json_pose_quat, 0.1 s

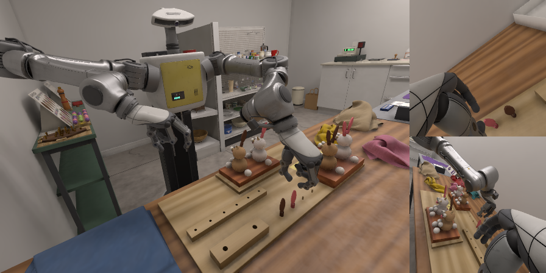R 535 -268 204, 0 26 -97, 70 69 18, 67, tips 12 9 134, 26 92 135, 7 92 135, -11 44 71. L 781 -34 96, -9 0 -100, -99 -5 9, 7, tips 17 -33 122, 18 -68 124, 7 -47 80, -11 -44 71. Base. Camera 1024 -452 441, -79 47 -39, 55 83 -9
{"right": {"position": [0.535, -0.268, 0.204], "rotation": [0.050, -0.378, -0.917, -0.121], "gripper": 0.067, "thumb": [0.012, 0.009, 0.134], "index": [0.026, 0.092, 0.135], "middle": [0.007, 0.092, 0.135], "ring": [-0.011, 0.044, 0.071]}, "left": {"position": [0.781, -0.034, 0.096], "rotation": [0.029, 0.725, -0.687, -0.031], "gripper": 0.007, "thumb": [0.017, -0.033, 0.122], "index": [0.018, -0.068, 0.124], "middle": [0.007, -0.047, 0.080], "ring": [-0.011, -0.044, 0.071]}, "base": [0.000, 0.000, 0.000]}

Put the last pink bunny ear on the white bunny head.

{"right": {"position": [0.535, -0.268, 0.205], "index": [0.026, 0.093, 0.135], "middle": [0.008, 0.092, 0.135], "ring": [-0.011, 0.043, 0.070]}, "left": {"position": [0.781, -0.034, 0.083], "rotation": [0.028, 0.726, -0.687, -0.028], "gripper": 0.008, "thumb": [0.017, -0.034, 0.122], "index": [0.018, -0.067, 0.124], "middle": [0.006, -0.047, 0.081]}}
